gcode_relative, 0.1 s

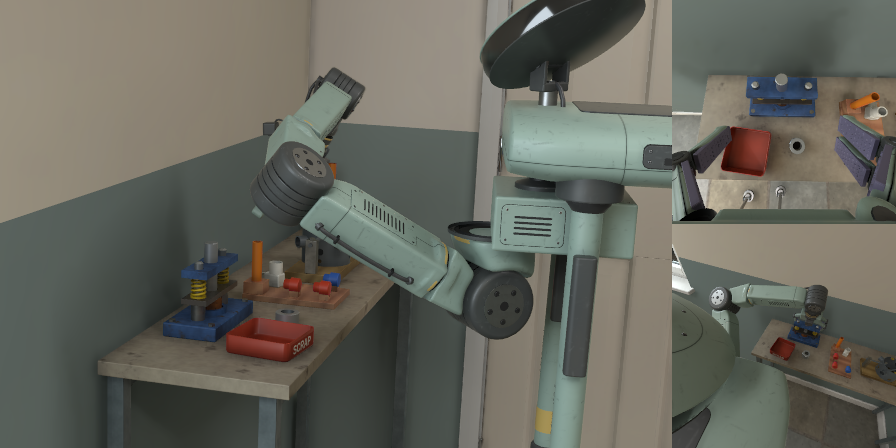R 615 -240 223, 50 -6 -87, -12 -99 0, 120. Base. Camera 269 1690 600, 11 -97 -20, -99 -12 4

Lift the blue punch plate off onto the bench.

G91 G1 X12.3 Y-1.3 Z-3.9 A0.1 B0.9 C0.0 S79.9
